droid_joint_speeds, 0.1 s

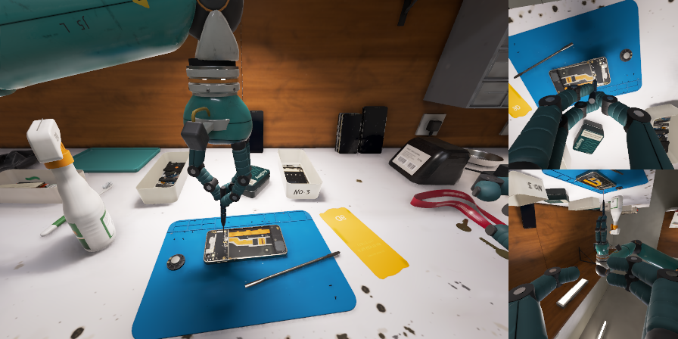R joints -15 49 3 120 -40 44 -5, 338 -223 932, 50 87 0, -87 50 -1, 33, tips 0 -26 130, 12 25 131, -12 24 131. L joints 72 31 -54 97 -113 103 151, 445 45 872, 0 1 -100, 19 98 1, 0, tips 0 9 145, 12 -7 147, -12 3 143. Torso joints 470. Base. Head -1 29. Camera 199 -1 1047, 88 -1 -48, -1 -100 0

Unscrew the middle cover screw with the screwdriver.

[0.00, 0.00, -0.01, -0.01, 0.00, 0.00, 0.00, 0.73, 0.000, 0.000, 0.000, 0.000, 0.000, 0.000, 0.000, 0.000, 0.000, 0.32, 0.24, -0.50, 0.11, 0.36, -0.43, -1.84, 1.00, 0.000, 0.000, 0.000, 0.000, 0.000, 0.000, 0.000, 0.000, 0.000, 0.002, 0.000, 0.000, 0.00, 0.00, 0.00]
